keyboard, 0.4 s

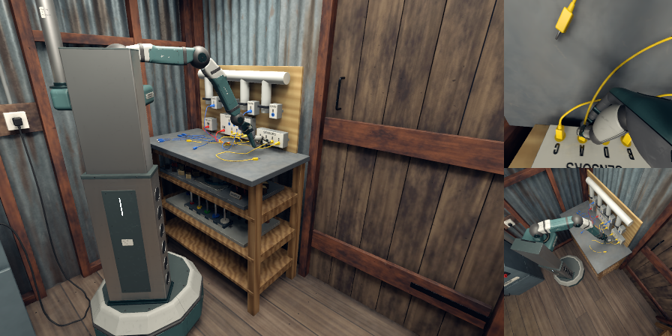R 97 420 1517, 95 18 26, -24 95 20, 0, tips 16 38 124, 16 52 125, 7 45 63. Base. Camera 1325, 0 35 93, 100 -1 0

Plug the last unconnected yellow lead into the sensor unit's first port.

> a7 f3 s7 j1 thumb -2 -27 7 index -4 28 8 middle 0 -2 8 B 0 0 0.1
